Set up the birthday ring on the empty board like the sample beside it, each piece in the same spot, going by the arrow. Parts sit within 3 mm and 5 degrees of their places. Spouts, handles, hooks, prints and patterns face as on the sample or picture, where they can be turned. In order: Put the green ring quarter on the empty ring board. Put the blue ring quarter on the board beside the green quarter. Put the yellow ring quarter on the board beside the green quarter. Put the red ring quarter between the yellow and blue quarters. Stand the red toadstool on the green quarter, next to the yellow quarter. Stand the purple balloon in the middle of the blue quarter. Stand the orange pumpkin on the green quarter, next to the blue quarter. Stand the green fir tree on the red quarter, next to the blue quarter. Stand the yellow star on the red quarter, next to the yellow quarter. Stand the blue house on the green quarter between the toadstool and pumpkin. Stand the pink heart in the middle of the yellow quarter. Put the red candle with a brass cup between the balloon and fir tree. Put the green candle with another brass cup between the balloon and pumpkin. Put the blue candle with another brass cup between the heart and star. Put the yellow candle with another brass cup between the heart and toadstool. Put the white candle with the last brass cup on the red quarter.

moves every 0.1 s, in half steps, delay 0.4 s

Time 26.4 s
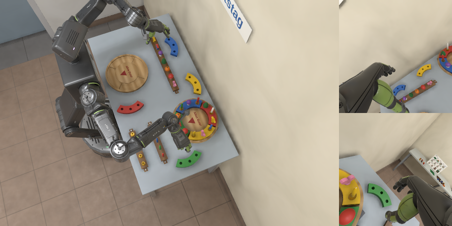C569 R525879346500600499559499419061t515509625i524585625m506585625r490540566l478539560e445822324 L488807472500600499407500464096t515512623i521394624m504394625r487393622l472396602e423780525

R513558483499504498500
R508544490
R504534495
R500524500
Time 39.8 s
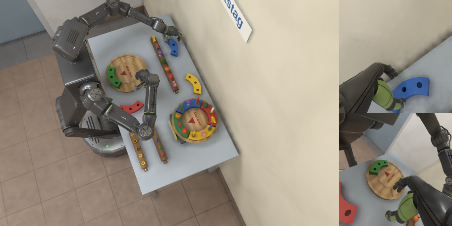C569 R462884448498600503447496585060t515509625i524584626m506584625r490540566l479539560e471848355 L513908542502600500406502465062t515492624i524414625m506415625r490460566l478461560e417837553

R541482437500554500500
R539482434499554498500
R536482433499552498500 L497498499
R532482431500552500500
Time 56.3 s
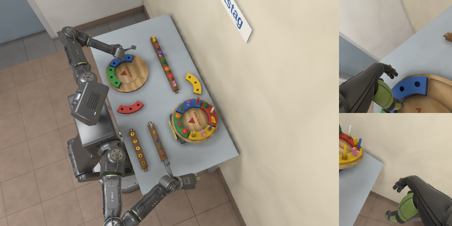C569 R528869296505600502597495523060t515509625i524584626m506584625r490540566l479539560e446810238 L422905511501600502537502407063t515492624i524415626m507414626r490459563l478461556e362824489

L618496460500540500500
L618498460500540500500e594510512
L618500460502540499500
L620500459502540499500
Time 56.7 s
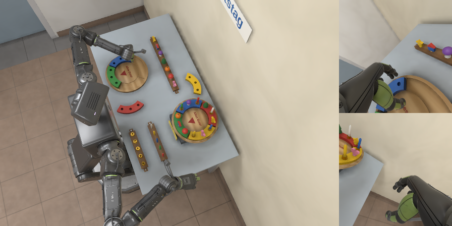C569 R528869296505600502597495523060t515509625i524584626m506584625r490540566l479539560e446810238 L445898503501600502513501401062t515492624i524415626m507414626r490460565l478461558e376828494

L618502460500540500500
L617500461499538498500
L618500460499540498500e584504483
L617500461499540498500e587500477
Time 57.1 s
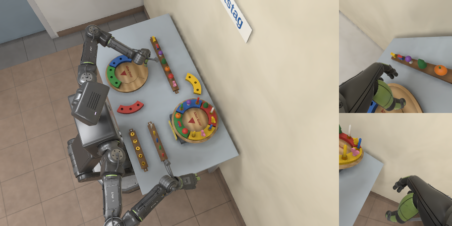C569 R528869296505600502597495523060t515509625i524584626m506584625r490540566l479539560e446810238 L471897494501600502482502402062t515492624i524415626m507414626r490459566l479461559e396831496

L618500460501540497500
L614502460502538499500
L617504461502540499500
L615512462499540498500
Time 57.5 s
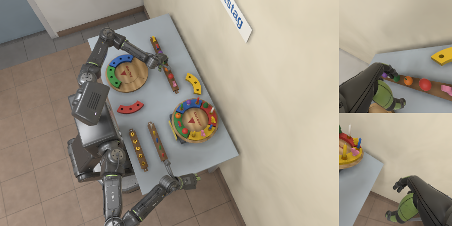C569 R529869296505600502597495523060t515509625i524584626m506584625r490540566l479539560e446810238 L497898485501600501454501411062t515492624i524415626m507414626r490459566l479461559e416833493

L612520464499538498500e580512446
L596528469501532497500
L577532476501526497500
L552540485501518497500
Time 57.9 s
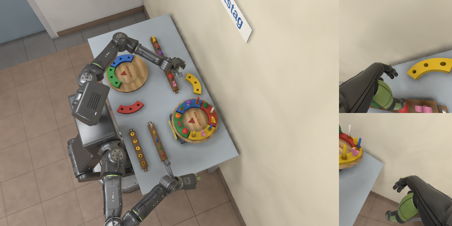C569 R529869296505600502597495523060t515509625i524584626m506584625r490540566l479539560e446810238 L523898475501600501430502429062t515492624i524415626m507414626r490459566l479461559e435834485

L531540493501512497500
L513536499
L506530501499502498500
L501524502
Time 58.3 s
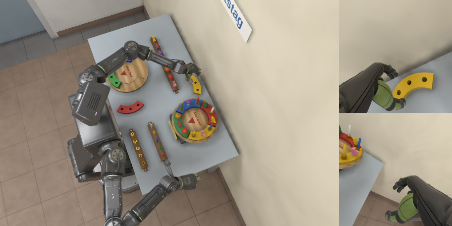C569 R529869296505600502597495523060t515509625i524584626m506584625r490540566l479539560e446810238 L545904467501600501414501449062t515492624i524415626m507414626r490459566l479461559e450838473

L498518501
hold
hold
L497498502
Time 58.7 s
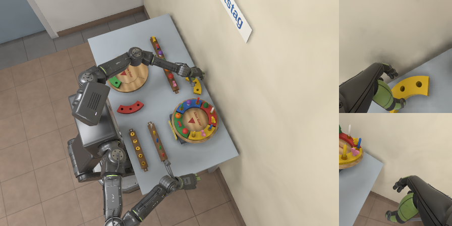C569 R529869296505600502597495523060t515509625i524584626m506584625r490540566l479539560e446810238 L550912466502600501411502454062t515492624i524415626m507414626r490459566l479461559e454843467

hold
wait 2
L495498503
L494498501
hold
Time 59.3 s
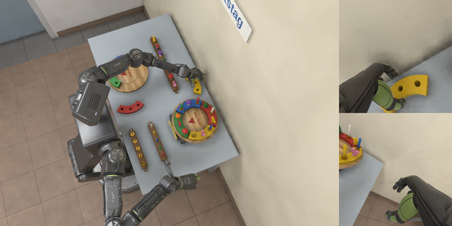C569 R529869296505600502597495523060t515509625i524584626m506584625r490540566l479539560e446810238 L550915466503600500411502454062t515492624i524415626m507414626r490459566l479461559e454845466

hold
hold
L497504502
L498512504
L498518501
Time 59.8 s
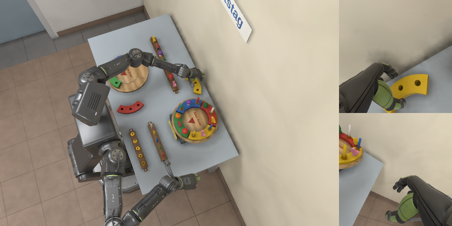C569 R529869296505600502597495523060t515509625i524584626m506584625r490540566l479539560e446810238 L550915466503600500411502454062t515492624i524415626m507414626r490459566l479461559e454845467

L498520501
L498518501
L497512502
hold
L498500501
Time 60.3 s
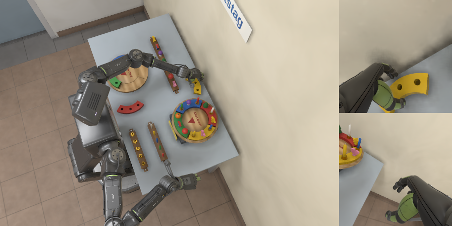C569 R529869296505600502597495523060t515509625i524584626m506584625r490540566l479539560e446810238 L550918466502600500411502454062t515492624i524415626m507414626r490459566l479461559e454846466

hold
hold
L497498499t500494500i500505500m500506500
L496498498t500488500i500511500m500512500
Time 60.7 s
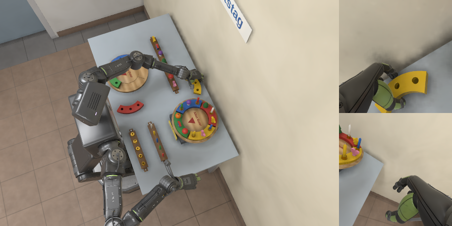C569 R529869296505600502597495523060t515509625i524584626m506584625r490540566l479539560e446810238 L550921466502600500411502454062t515492624i524415626m507414626r490459566l479461559e454848465

Lt500493500i500507500m500508500
Lt500495499i500502499m500502499r500500499
Lt501491498i499503499m500503498r500500497l500500498
L498498501t501484497i499506499m500506498
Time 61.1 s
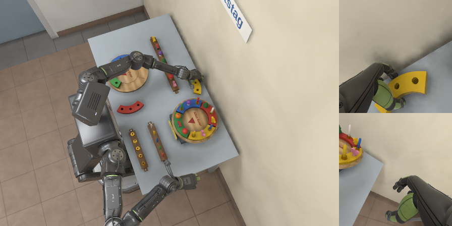C569 R529869296505600502597495523060t515509625i524584626m506584625r490540566l479539560e446810238 L550921466502600500411502454057t515489624i524417626m507417626r490459566l479461559e454848465

L498498501i499507499m499507498r500500497l501500497
Lt500485498i499509499m499509498r500500497
Li499510499m500510498l501499498
L498496501t501485498r500500497l500500498
L498488501t501484497m500508499l500500498
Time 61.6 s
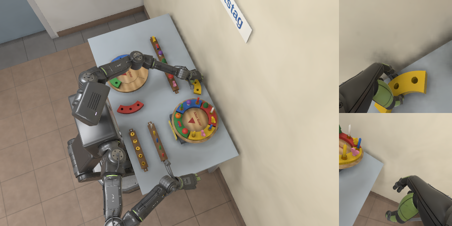C569 R529869296505600502597495523060t515509625i524584626m506584625r490540566l479539560e446810238 L550921466502600500411502454044t516482624i524422625m507422625r490460564l479461558e454848465

L498478501e501484506
L497468502t501483497i500507499r500499497l500499498e499478510
L494458501e495476515
L481448500500506500500
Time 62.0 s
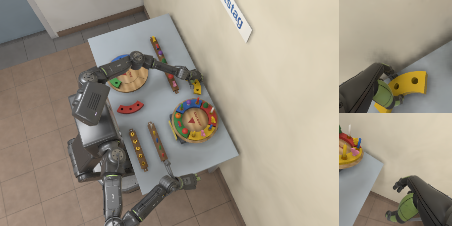C569 R529869296505600502597495523060t515509625i524584626m506584625r490540566l479539560e446810238 L550921466502600500411502454044t515483624i523424625m507424625r490460561l479460555e454848465

L464442499500514500500i499508499r500499498l500499498
L433442499500528500500
L404446496498540501500
L382458495498550501500r499499499e395462577
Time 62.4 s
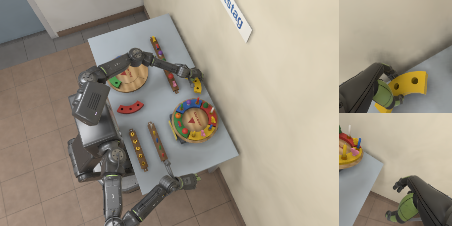C569 R529869296505600502597495523060t515509625i524584626m506584625r490540566l479539560e446810238 L549914466503600500411503454044t515482624i524424625m506424625r490459558l479459553e454844467

L376472494498554501500
L374484493498554501500
L375488492498554501500
L375492492500554500500
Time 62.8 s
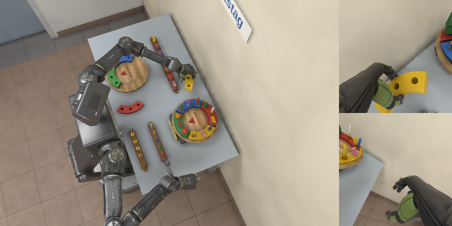C569 R529869296505600502597495523060t515509625i524584626m506584625r490540566l479539560e446810238 L533902466503600500403503476044t515482624i524424625m506424625r490458556l478459551e440837481

L374494493500554500500
L374494493498556501500
L374494493498556501500
L375494492498554501500
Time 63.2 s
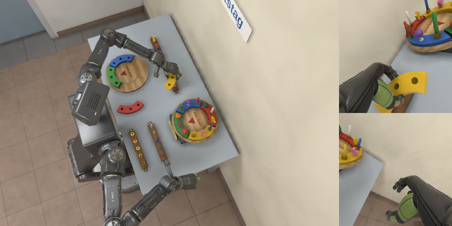C569 R529869296505600502597495523060t515509625i524584626m506584625r490540566l479539560e446810238 L507899464503600500401503516044t515482624i524424625m506424625r490458556l478459551e415832493

L375498492499554503500
L376506494501554502500
L379514495500554500500
L394526495498546501500
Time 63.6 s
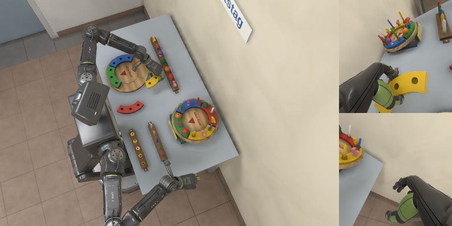C569 R529869296505600502597495523060t515509625i524584626m506584625r490540566l479539560e446810238 L479898463503600499416503554044t515482624i524424625m506424625r490458556l478459551e392829496

L415534496498538501500
L442540498498526501500
L464542499499516503500
L481538500
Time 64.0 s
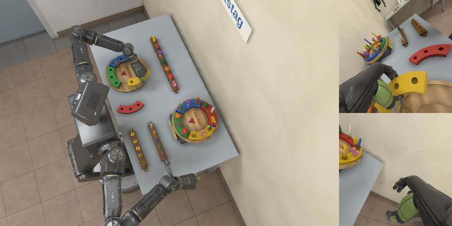C569 R528869296505600502597495523060t515509625i524584626m506584625r490540566l479539560e446810238 L454900462503600500443502582044t515482624i524424625m506424625r490458556l478459551e373827493

L494530499500502500500
L500524500
L500516500
L500508500
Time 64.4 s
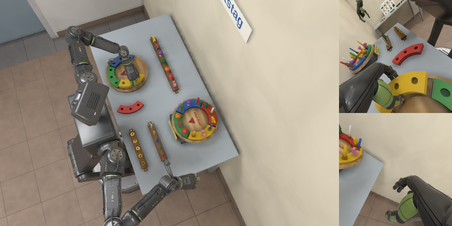C569 R528869296505600502597495523060t515509625i524584626m506584625r490540566l479539560e446810238 L442909462502600499458502591044t515482624i524424625m506424625r490458556l478459551e369826492

hold
hold
hold
hold
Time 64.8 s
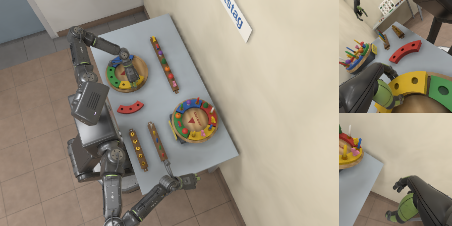C569 R528869296505600502597495523060t515509625i524584626m506584625r490540566l479539560e446810238 L442914462502600499458502591044t515482624i524424625m506424625r490458556l478459551e371828492

hold
L502498499
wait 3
L500500500500502500500
L499502503
L499504503
L499508503
L500510500
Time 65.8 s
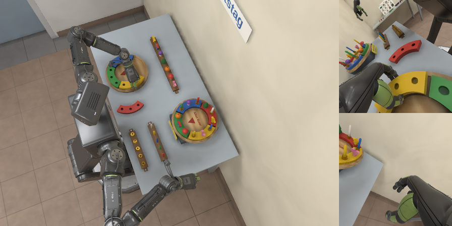C569 R528869296505600502597495523060t515509625i524584626m506584625r490540566l479539560e446810238 L442914462502600499458502591044t515482624i524424625m506424625r490458556l478459551e371828492

L500510500
L500510500
L500510500499500498500
L500506500
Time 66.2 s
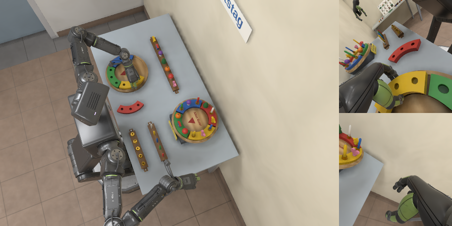C569 R528869296505600502597495523060t515509625i524584626m506584625r490540566l479539560e446810238 L442916462502600499459502591044t515482624i524424625m506424625r490458556l478459551e372828493

hold
L498498501
hold
hold
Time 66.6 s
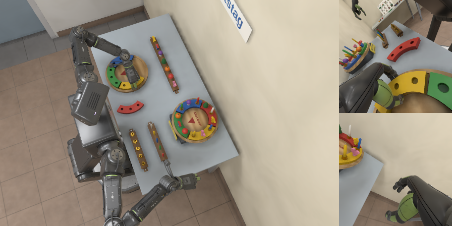C569 R528869296505600502597495523060t515509625i524584626m506584625r490540566l479539560e446810238 L442918462502600498459503591043t515482624i524424625m506424625r490458556l478459551e373829493

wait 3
Lt500491499i500505499m500504499
L500496500t500499500i500501500m500501500
Lt500502500i500498500m500498500
L500494500t500504500i500496500m500496500
L500488500t500507500i500492500m500492500r500501502l500501501
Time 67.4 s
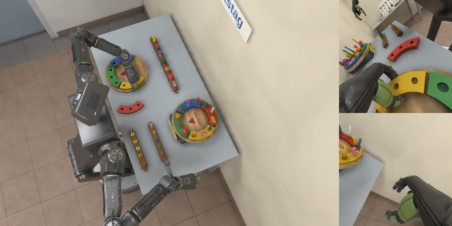C569 R528869296505600502597495523060t515509625i524584626m506584625r490540566l479539560e446810238 L442918462502600498459503591044t515482624i524424625m506424625r490458556l478459551e373829493

L500482500t500507500r500501504l500501503
L500478500t500504500i500496500m500496500r500502507
L499472498r500501506l501501505
L499468498r500500504
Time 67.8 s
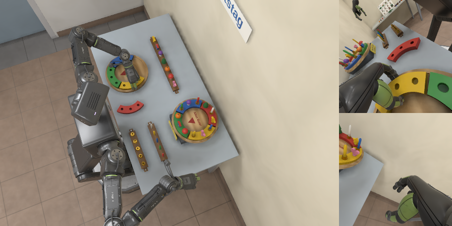C569 R528869296505600502597495523060t515509625i524584626m506584625r490540566l479539560e446810238 L442917462502600498459503591050t515485624i524421625m506421625r490458556l478459551e373829493

L500468500r500499503l500500503
L500478500r500500502l500500502
Lr500500502
Ll501500501
